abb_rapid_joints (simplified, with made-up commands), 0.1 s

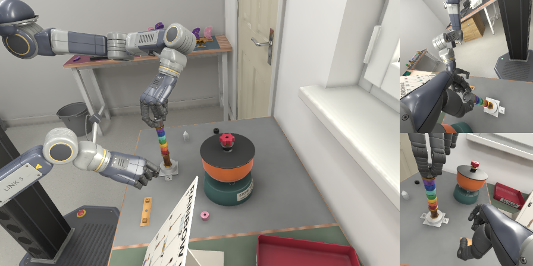R joints 50 34 -77 104 26 -67 46, 504 -79 93, 1 37 -93, 100 -1 1, 29, tips 16 17 107, 16 78 108, 6 44 74, -10 40 66, -22 39 60. L joints 11 80 -66 44 103 -102 -90, 540 43 208, -1 0 -100, 59 81 -1, 20, tips 15 -29 124, 24 -64 125, 6 -64 125, -10 -43 56, -22 -42 51. Torso joints 549. Base. Camera 769 -540 585, -15 80 -58, 99 12 -8
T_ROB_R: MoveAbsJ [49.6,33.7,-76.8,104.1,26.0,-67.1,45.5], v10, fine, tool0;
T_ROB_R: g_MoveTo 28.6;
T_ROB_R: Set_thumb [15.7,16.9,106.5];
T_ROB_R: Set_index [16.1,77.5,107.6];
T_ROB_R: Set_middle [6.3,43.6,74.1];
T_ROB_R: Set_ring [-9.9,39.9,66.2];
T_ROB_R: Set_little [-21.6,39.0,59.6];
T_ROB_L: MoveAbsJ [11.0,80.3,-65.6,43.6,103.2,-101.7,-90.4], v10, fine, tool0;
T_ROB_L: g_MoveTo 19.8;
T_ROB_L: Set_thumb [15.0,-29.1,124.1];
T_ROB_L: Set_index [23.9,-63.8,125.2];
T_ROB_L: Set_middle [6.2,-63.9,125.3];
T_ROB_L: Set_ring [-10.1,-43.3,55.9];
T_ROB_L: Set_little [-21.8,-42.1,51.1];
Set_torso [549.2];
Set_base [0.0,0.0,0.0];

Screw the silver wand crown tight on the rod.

T_ROB_R: MoveAbsJ [49.6,33.7,-76.9,104.1,26.0,-67.0,45.5], v10, fine, tool0;
T_ROB_R: Set_thumb [15.5,16.9,106.7];
T_ROB_R: Set_index [16.8,78.2,108.1];
T_ROB_R: Set_middle [6.3,43.6,74.2];
T_ROB_R: Set_ring [-9.9,39.8,66.2];
T_ROB_R: Set_little [-21.4,39.0,59.7];
T_ROB_L: MoveAbsJ [11.8,80.4,-66.4,44.8,103.9,-100.5,-88.7], v50, fine, tool0;
T_ROB_L: g_MoveTo 4.4;
T_ROB_L: Set_thumb [14.1,-39.2,121.5];
T_ROB_L: Set_index [22.8,-58.8,123.8];
T_ROB_L: Set_middle [6.2,-59.4,123.8];
T_ROB_L: Set_ring [-10.4,-42.9,55.9];
T_ROB_L: Set_little [-21.4,-42.1,51.1];
Set_base [0.1,0.0,0.0];
